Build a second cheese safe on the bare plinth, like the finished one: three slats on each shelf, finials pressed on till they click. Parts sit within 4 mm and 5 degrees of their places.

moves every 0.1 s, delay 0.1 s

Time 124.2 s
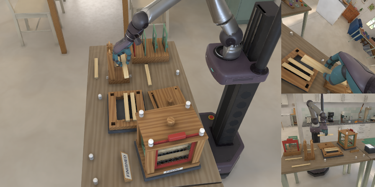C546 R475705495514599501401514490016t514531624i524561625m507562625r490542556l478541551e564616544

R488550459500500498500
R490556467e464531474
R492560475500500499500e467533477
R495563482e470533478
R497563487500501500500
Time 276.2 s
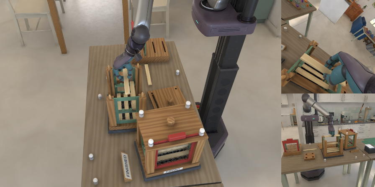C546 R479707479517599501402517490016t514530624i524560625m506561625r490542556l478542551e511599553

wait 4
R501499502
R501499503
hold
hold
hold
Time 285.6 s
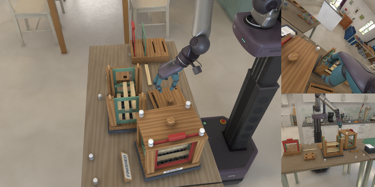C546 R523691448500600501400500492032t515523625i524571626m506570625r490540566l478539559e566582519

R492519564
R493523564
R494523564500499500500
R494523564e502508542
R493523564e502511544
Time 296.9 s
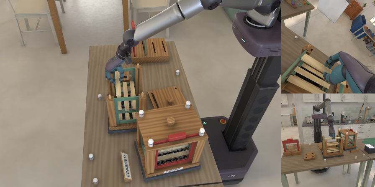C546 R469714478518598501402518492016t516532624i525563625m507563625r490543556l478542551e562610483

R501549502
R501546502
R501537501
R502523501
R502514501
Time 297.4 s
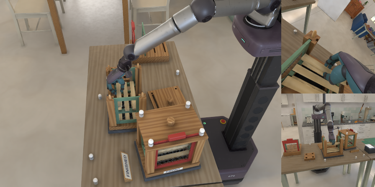C546 R469732479518598501402518493016t516532624i525563625m507563625r490543556l478542551e559624485

R501506501
hold
R501501501
hold
R501499501
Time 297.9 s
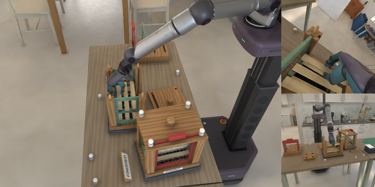C546 R469734478518598501402518493016t516532624i525563625m507563625r490543556l478542551e559626485

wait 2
R501501501
R501503501
R501505501
R500505501
R500504501
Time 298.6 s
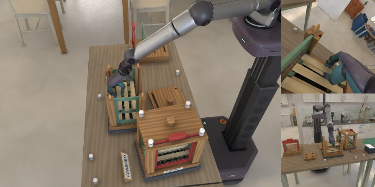C546 R469736478518598501402518493016t516532624i525563625m507563625r490543556l478542551e558627485

R499503501500500501500
R497502501
R496501501500500503500
R499501501499500507500
R502500501499500511500
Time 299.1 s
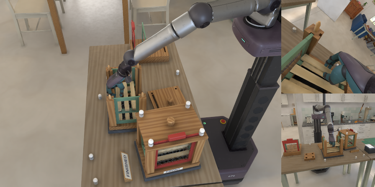C546 R468737478514599501401514493016t516532624i525562625m507563625r490543556l478542551e558629485

R505500501498500512500
R505500502499500511500
R505500502499500508500
hold
R503499501
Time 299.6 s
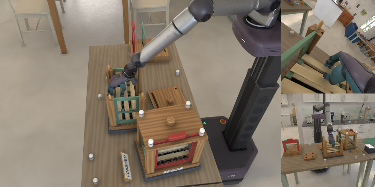C546 R469738478500600499400500493016t516532624i525562625m507563625r490543556l478542551e558623487

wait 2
Rt504527489i497485494m499488495
R501498501t501509498i499495499m499496499
R501497501t500499500i500501500m500501500
R501495501t500497500i500503500m500503500
R501488501t500496500i500505500m500504500
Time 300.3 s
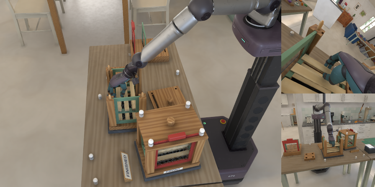C546 R469737478500600499400500493020t516529624i525564626m507565625r490543556l478542551e558622487

R501478502
R502463505t500497500i500502500m500501500r500499501l500500501
R504450512i499500500r500498503l501498503
R508446525r500497504l501498506
R511448539r500499506l500499503
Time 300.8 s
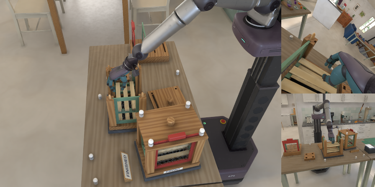C546 R470721481500600499400500493027t516526624i524568626m507567625r490541559l478541554e560607490

R514457552t499500500r500499505l501498503
R516464559r500499503l501498503
R517473563r500500502
R517478565r500500502
R518483566500499500500l500500501
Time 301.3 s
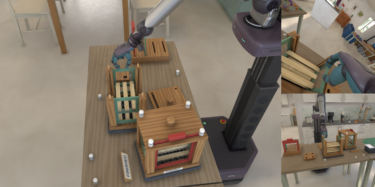C546 R476707506500600499400500493027t515526624i524568626m507567625r490540565l479538558e562588514

R518485567l500501501
R518488568r500500501
R518491568
R518493568
R519494568
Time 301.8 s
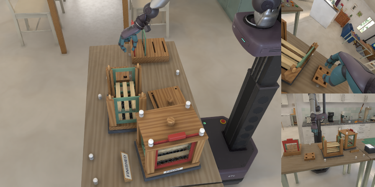C546 R484702536500600500400500492027t515526624i524568626m507567625r490540566l479539559e569583544

R518494568
R518495568500499499500
R518495568e523505545
R518495567e524506541
R519495567e525507539
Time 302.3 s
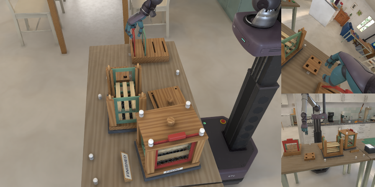C546 R492700566500600500400500491027t515526624i524568626m507567625r490540566l479539559e579584566

R519496567e525509537
R519498568e524512535
R518500567e522515533
R518505566e519520532
R518510565e517524530
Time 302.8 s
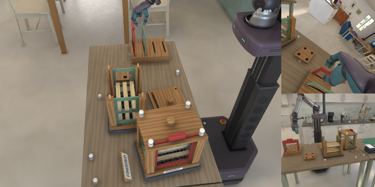C546 R500699595501600500400500491027t515526624i524568626m507567625r490540566l479539559e590589581

R517521558e511532528
R514529549501499501500e508536525
R510533532
R506530517
R503521505500500500500
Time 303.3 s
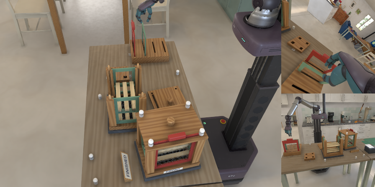C546 R505711615500600500400500490027t515526624i524568626m507567625r490540566l479539559e593603591

R501513500
R501506499
R501504499
R501501499
hold
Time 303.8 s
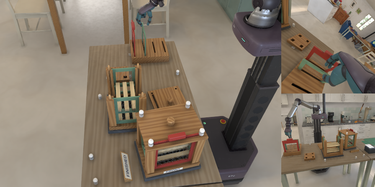C546 R505715615500600500400500490027t515526624i524568626m507567625r490540566l479539559e593606592

hold
hold
hold
R501499498
R501499497
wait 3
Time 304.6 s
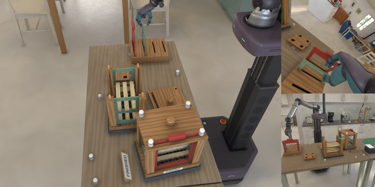C546 R505715614500600500400500490027t515526624i524568626m507567625r490540566l479539559e593606592

hold
R500508498t501503499i499497499m499499499
R499517498t501515497i499492498m499493498r500501498l500500499
R499524498t501505499i500497499m500498499r500501500l501500500
R500524498t501515496i499493498m500493498r500501498l500500498
R501519498t500498501i500501501m500500501r500500501l500500501
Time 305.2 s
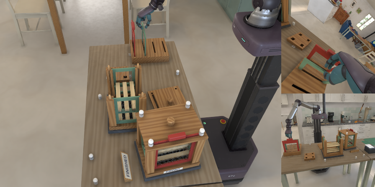C546 R504722614500600500400500490012t516536622i523562624m506563624r490541565l479539559e591612593

R501512499t501511497i499495499m500494499r500500499l500500499
R501506499t499497502i500502501m500501501r500500501l500500501
R501503499t499493502i501502501m500502501r500500501
Rt499489503m500503502
R501500499t499493501
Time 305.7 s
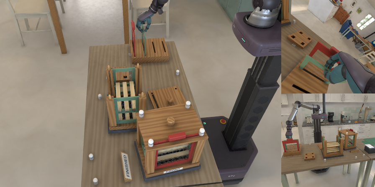C546 R504726614500600500400500490015t515533624i524562625m506563625r490541566l478539559e591615593

hold
Rt501500500
Rt500501500
Rt500505500i500495500m500494500
hold
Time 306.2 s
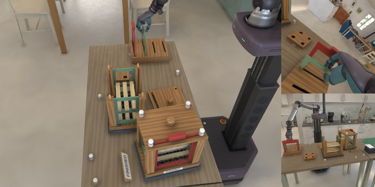C546 R504726614500600500400500490015t515532624i524562625m506562626r490541566l478539559e591615593

Rt500504500i500495500m500494500
Rt500504500i500495500m500494499
Rt500504500i500495500m500494499
Rt500502500i500494500m500497500
Rt500503499i499499499m500499499
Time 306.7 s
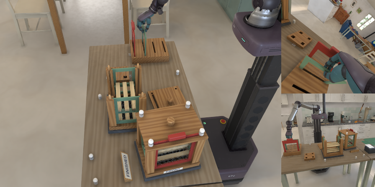C546 R504726614500600500400500490004t515535625i524554626m506554626r490541566l478539559e591615593

Rt501507497i499498498m500498498r500500498l501500498
Rr500500497
Rt501507498i499497499m500496499l501500497
Rr500500497
R501496499r500500497l500500498
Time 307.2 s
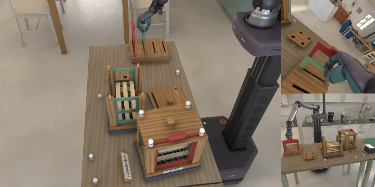C546 R504726614500600500400500490004t515536624i524555625m507555626r490540563l479539556e591615593

R502492499
R502483499m499496498r500501498l500501498
R502474499
R501462498
R501452497
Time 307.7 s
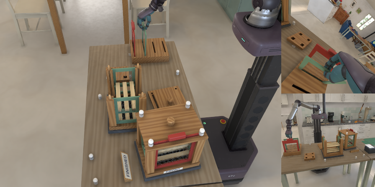C546 R504719614500600500400500490004t515536624i523555625m506554626r490541560l479540554e592609592

R501444494
R501439491
R500436486
R500436480
R500438472
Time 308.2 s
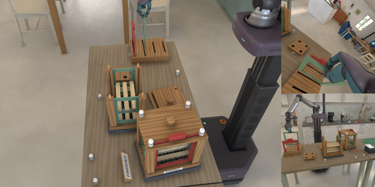C546 R504693610500600500400500490003t515536624i523555625m506554626r490541560l479540554e595589585

R501442465501500500500
R500447458
R500453452
R500459447
R500465443
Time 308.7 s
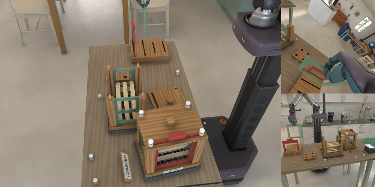C546 R503670592500600501400500491003t515536624i523555625m506554626r490541560l479540554e599570570

R499471439500500500500
R499476436t499507498i500497499r500501499
R498481434501500500500
R497484434
R494487433
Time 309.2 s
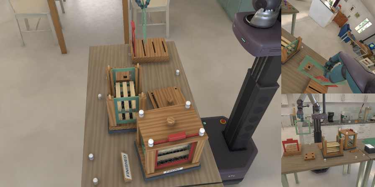C546 R502660564500600502400500491003t514536624i524555625m506554626r490542559l479540554e600559552

R491489434
R487490435501500500500
R483490436
R479490436
R477491437
